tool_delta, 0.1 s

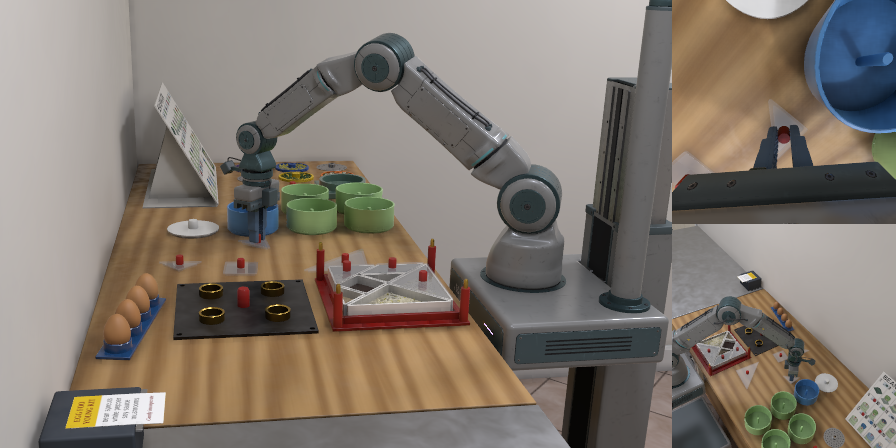R -165 586 1789, 0 100 0, 51 0 86, 14. Base. Camera 609, 1 30 96, 100 -2 0

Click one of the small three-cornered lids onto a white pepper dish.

R500500496500500500486 B500500500
